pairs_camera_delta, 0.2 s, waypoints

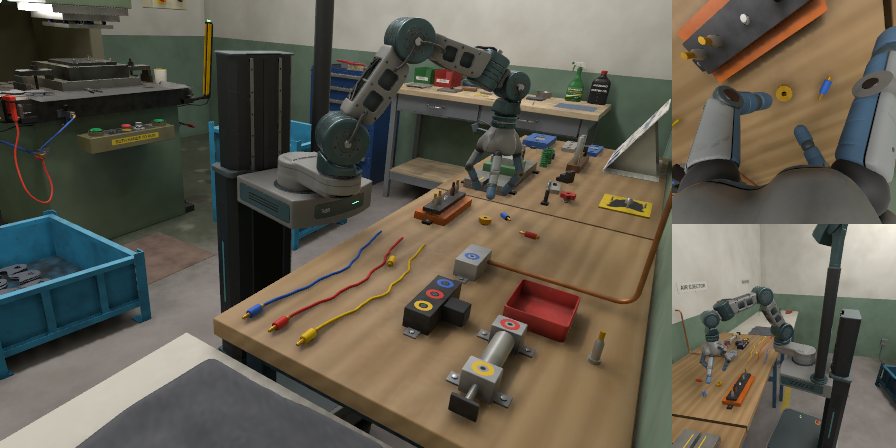R 414 -100 1275, -5 92 39, 94 17 -28, 49, tips 0 -34 158, 124 0 138, 0 34 157, -124 0 138. Base. Camera 492, 5 -92 -39

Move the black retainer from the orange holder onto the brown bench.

position x=+0 y=+0 z=+0 rotation rx=+0.0 ry=+0.0 rz=+0.1 grip=+1 thumb thumb_x=+0 thumb_y=-1 thumb_z=+0 index index_x=+1 index_y=+0 index_z=+0 middle middle_x=+0 middle_y=+1 middle_z=+0 ring ring_x=+0 ring_y=+0 ring_z=+0 | base forward=+0 left=+0 turn_left=+0.0
